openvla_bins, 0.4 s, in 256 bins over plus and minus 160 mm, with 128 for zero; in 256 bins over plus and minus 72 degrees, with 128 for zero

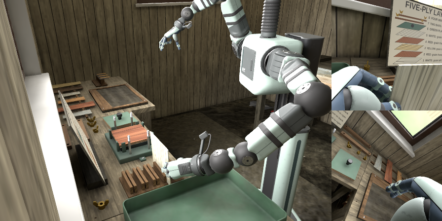R 26 -344 1416, 3 92 40, -100 6 -6, 81, tips 13 -11 103, 20 89 104, 5 90 105, -9 34 56. L 9 184 862, -36 16 92, 90 -22 39, 0, tips 13 -33 105, 20 -44 106, 5 -44 106, -8 -34 55. Base. Camera 611, -3 -92 -40

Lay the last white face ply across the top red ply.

128 128 128 128 128 128 255 128 128 128 128 128 128 128 128 128 128 128 128 127 115 123 128 128 128 0 131 115 117 126 135 124 127 135 123 128 128 126 128 128 128
